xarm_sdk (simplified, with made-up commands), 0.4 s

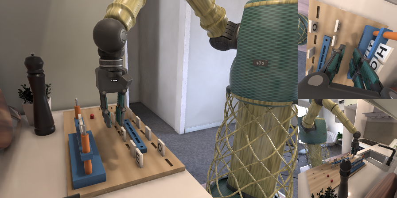R 863 -242 149, 1 -1 -100, 88 -48 1, 23. Base. Camera 1230 186 381, -74 -60 -30, -63 78 0
arm.set_servo_cartesian([862.5, -241.5, 149.1, 179.3, 0.2, 61.5])
arm.set_gripper_position(177)
base.move(0.0, 0.0, 0.0)

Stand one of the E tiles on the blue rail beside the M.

arm.set_servo_cartesian([845.9, -164.3, 90.3, 179.7, 0.0, 61.5])
